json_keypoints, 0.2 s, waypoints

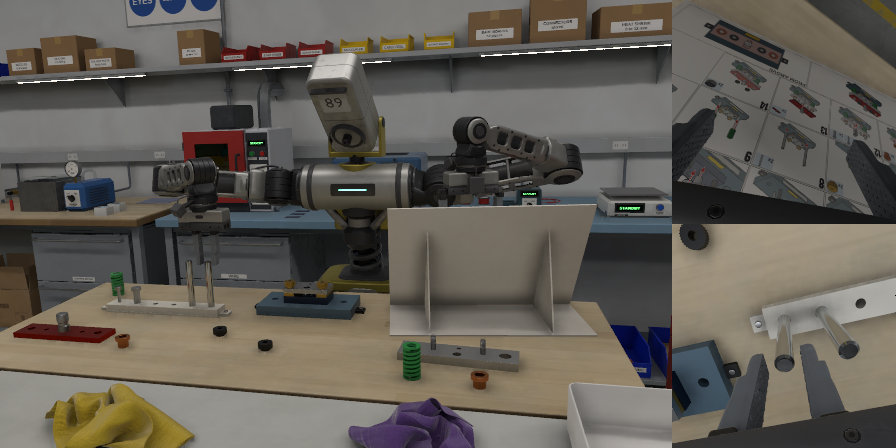R 355 -303 136, 0 0 -100, -1 -100 0, 28. L 270 300 207, 0 0 -100, -33 95 0, 110. Base. Camera 1576 312 467, -95 -23 -19, -23 97 -4
{"right": {"points": [355.4, -303.0, 256.2, 355.4, -279.0, 136.2, 354.8, -327.0, 136.2]}, "left": {"points": [269.8, 299.9, 327.1, 248.8, 361.8, 207.3, 291.3, 239.0, 206.9]}, "base": [0.0, 0.0, 0.000]}

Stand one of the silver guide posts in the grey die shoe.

{"right": {"points": [355.3, -303.0, 236.2, 355.4, -279.0, 116.2, 354.7, -327.0, 116.2]}, "left": {"points": [270.1, 299.8, 327.1, 249.1, 361.7, 207.3, 291.5, 238.9, 206.9]}, "base": [0.0, -0.1, 0.000]}
